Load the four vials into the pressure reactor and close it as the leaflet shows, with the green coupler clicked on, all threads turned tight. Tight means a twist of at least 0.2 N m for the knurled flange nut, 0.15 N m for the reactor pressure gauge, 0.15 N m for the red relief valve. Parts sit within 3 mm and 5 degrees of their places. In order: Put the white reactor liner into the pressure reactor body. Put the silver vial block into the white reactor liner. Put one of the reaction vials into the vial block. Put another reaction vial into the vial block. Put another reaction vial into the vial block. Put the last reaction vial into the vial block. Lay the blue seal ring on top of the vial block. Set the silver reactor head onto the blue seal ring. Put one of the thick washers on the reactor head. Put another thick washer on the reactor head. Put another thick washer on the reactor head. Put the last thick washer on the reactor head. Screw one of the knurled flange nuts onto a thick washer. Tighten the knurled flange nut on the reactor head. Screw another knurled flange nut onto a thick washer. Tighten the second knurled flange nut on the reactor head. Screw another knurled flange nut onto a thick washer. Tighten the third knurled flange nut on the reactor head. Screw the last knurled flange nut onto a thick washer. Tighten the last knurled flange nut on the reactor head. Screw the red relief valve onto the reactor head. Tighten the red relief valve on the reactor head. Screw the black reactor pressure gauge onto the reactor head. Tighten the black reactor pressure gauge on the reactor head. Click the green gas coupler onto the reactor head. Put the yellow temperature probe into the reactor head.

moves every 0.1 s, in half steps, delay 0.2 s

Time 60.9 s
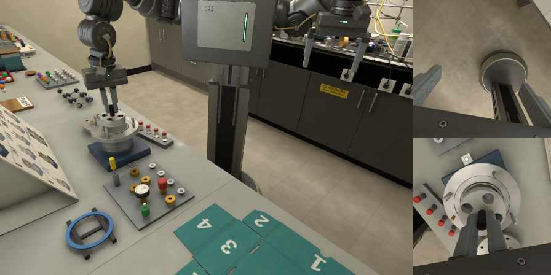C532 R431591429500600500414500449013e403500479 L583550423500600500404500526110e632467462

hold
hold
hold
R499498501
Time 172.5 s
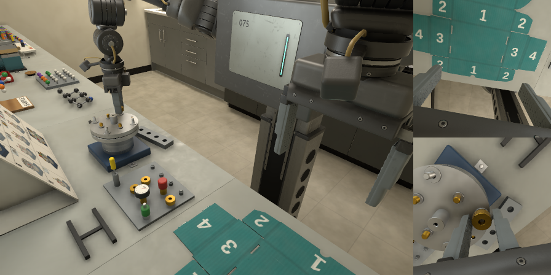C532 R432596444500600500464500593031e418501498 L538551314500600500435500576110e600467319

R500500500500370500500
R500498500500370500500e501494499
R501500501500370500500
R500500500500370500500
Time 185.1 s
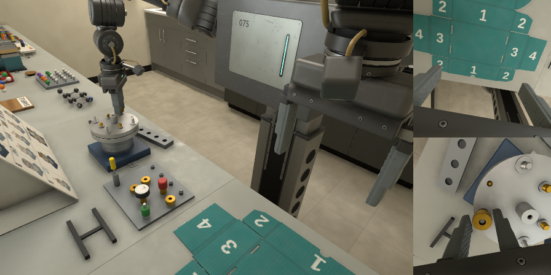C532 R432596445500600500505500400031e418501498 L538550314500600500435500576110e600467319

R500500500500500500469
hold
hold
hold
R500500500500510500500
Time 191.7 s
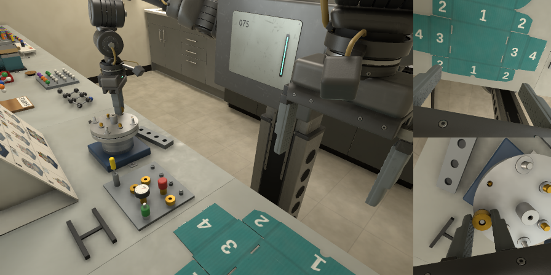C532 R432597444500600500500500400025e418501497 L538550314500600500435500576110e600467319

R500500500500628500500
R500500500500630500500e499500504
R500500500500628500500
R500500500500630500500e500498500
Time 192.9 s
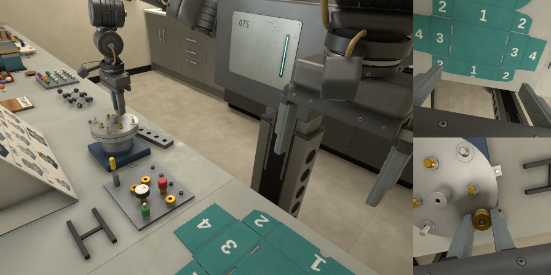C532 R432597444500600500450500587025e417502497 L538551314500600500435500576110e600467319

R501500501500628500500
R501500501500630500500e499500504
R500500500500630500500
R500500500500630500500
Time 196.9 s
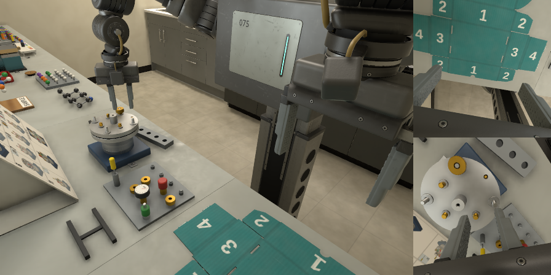C532 R442587426500600500595500531035e421492478 L538551314500600500435500576110e600467319

R540556428499396499500e516532403
R540558428499396499500
R540558428497396500500
R540560428497396500500
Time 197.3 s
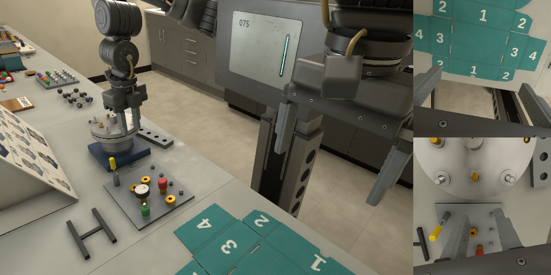C532 R451599410500600501543499590035e424500453 L538551314500600500435500576110e600467319

R537558431499400501500e535536415
R535558437499410501500e537534422
R527548454499432501500
R515534473499460499500
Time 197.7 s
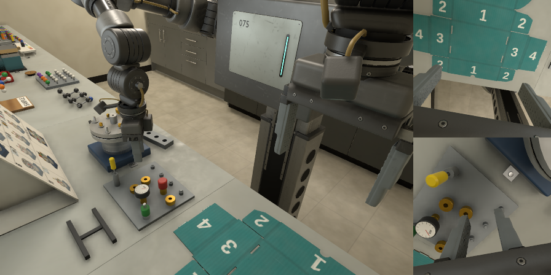C532 R458611395500600501474499596035e431508435 L538551314500600500435500576110e600467319

R505518491499482499500
hold
hold
hold
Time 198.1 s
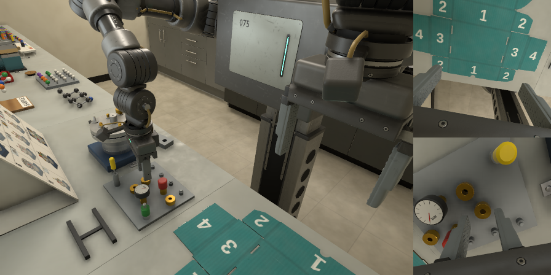C532 R461617390500600500450500586035e433511431 L538551314500600500435500576110e600467319

hold
R500512500
R499528501
R499538501
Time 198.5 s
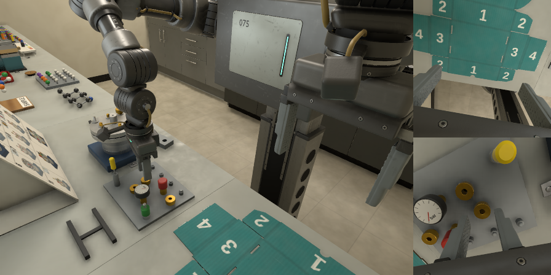C532 R461617390500600500450500587035e433511431 L538551314500600500435500576110e600467319

R497534500
R500520500
R500508500
hold
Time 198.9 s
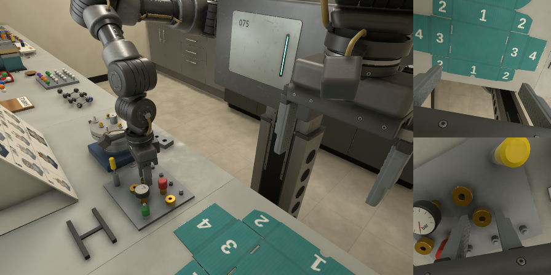C532 R461624390500600500450500587035e433516430 L538550314500600500435500576110e600467319

R500500500500500500465
hold
hold
hold
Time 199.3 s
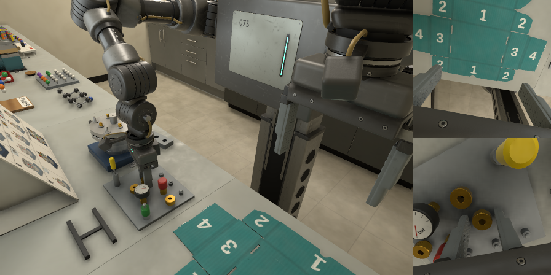C532 R461625390500600500450500587030e433517430 L538550314500600500435500576110e600467319

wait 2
R500482503
R497460503500496500500
R490428507500476500500e502432521
R484410515500452500500e503416532
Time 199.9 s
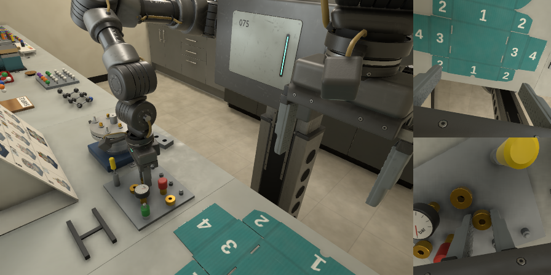C532 R461623390500600500450500586025e432514431 L538551314500600500435500576110e600467319

R471406525500424500500
R462418532500404500500
R456436535500392500500
R454450534500388500500
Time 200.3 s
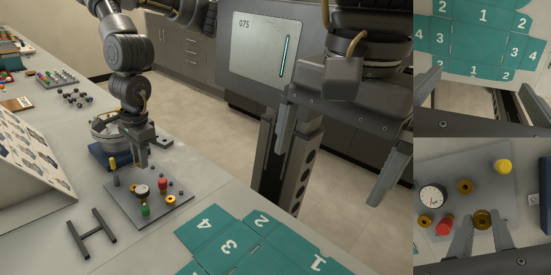C532 R457606394500600500421500561025e432498439 L538551314500600500435500576110e600467319

R454460534500388500500e486472553
R454464534500386500500e486474553
R456468535500386500500e481486556
R456472535500386500500e481492553
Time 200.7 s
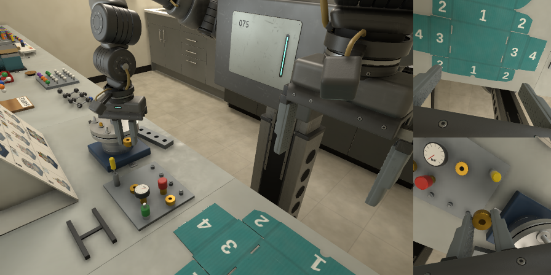C532 R449597400500600500400500499025e430492448 L538550314500600500435500576110e600467319

R456476535499386501500e482496552
R454478534499386501500e482500552
R456484535501386501500e486500547
R457492534501390501500e490496543
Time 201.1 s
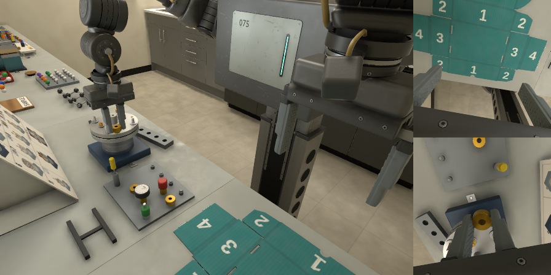C532 R440591407500600500430500429025e426490459 L538550314500600500435500576110e600467319

R466504525500412500500e494498527
R478514518500442500500
R489514509500472500500
R497506503
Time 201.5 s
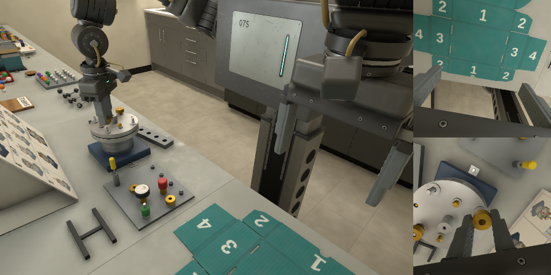C532 R432589413500600500495500400025e424489467 L538550314500600500435500576110e600467319

R501500499500498500500
hold
hold
hold
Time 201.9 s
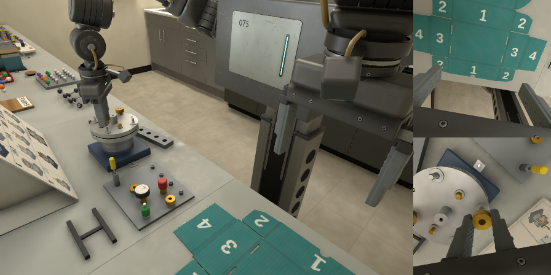C532 R430591414500600500507500400025e423490468 L538551314500600500435500576110e600467319

R500506500
R500512500e493518499
R500518500e489526500
R501518501e489526500
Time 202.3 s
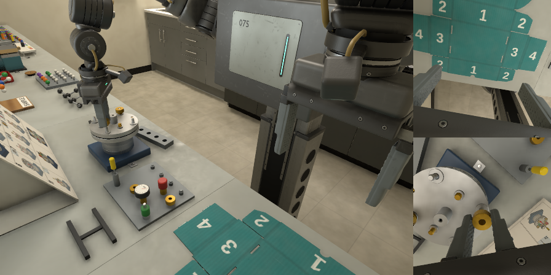C532 R431592414500600500507500400025e423492468 L538551314500600500435500576110e600467319

R500516500e491518497
R500512500
R500508500
hold
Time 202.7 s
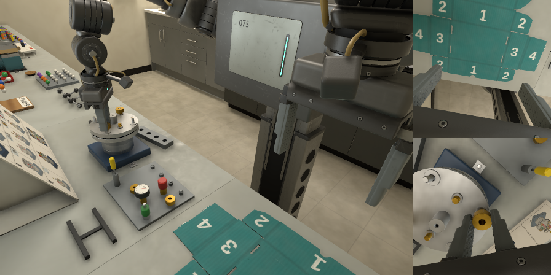C532 R431595414500600500507500400025e421496467 L538550314500600500435500576110e600467319

hold
hold
R500502500500550500500
R500502500500600500500
R500502500500628500500
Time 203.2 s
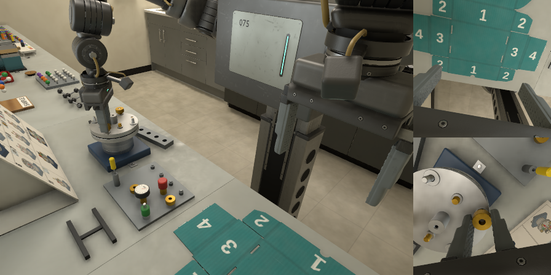C532 R431596414500600500506500400025e421496467 L538550314500600500435500576110e600467319

R500502500500630500500e494514503
R500502500500630500500
R500502500500632500500
R500502500500630500500
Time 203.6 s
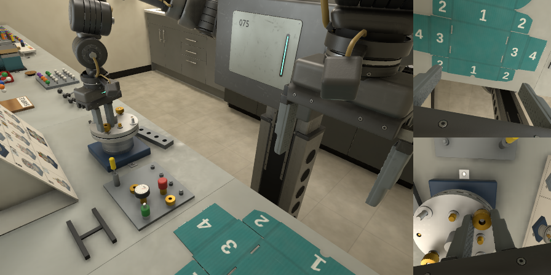C532 R431596414500600500429500430025e419499469 L538550314500600500435500576110e600467319

R500502500500630500500e497510500
R500502500500630500500
R500502500501630499500
R500502500501630499500
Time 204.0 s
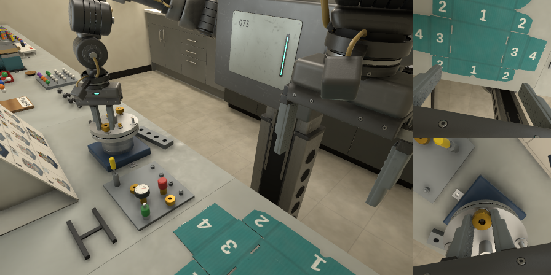C532 R431596414500600500401500513025e419502469 L538550314500600500435500576110e600467319

R500502500500630500500e496512502
R500502500500628500500
R500502500500628500500
R500502500500630500500e501494499
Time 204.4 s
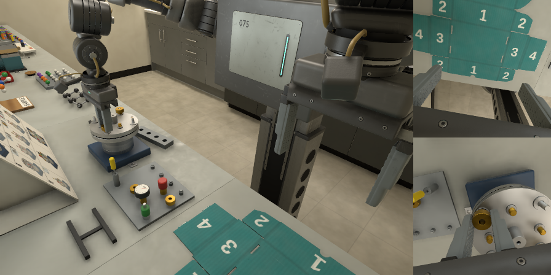C532 R431596414500600500448500585025e418505470 L538550314500600500435500576110e600467319

R500502500500630500500
R500502500500632500500e501496499
R500502500499630499500
R500502500500630500500e500500500
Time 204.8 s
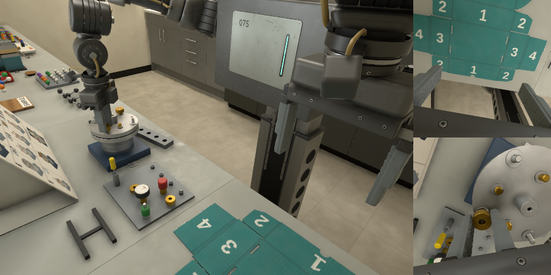C532 R431596414499600500523500597025e418504469 L538550314500600500435500576110e600467319

R500502500500628500500e503492497
R500502500500632500500
R500502500500630500500e497506503
R500502500499630499500
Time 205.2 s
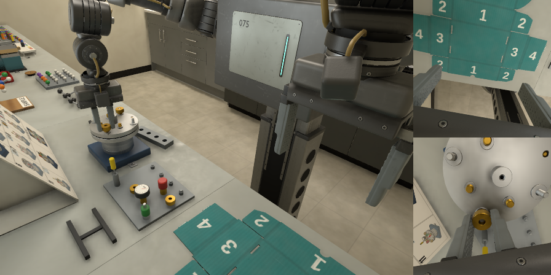C532 R431596414500600500595500532025e418504469 L538550314500600500435500576110e600467319

R500502500500622500510
R500502500500580500506
R500502500500534500500
hold
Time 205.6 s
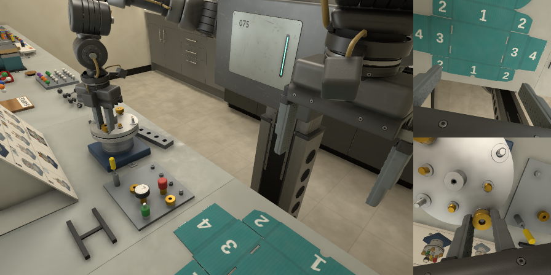C532 R431596414500600500590500457025e417506470 L538551314500600500435500576110e600467319

R500500500500492500500e501492501
R500498500500450500500e503488500
R500498500500404500500
R500500500500376500500
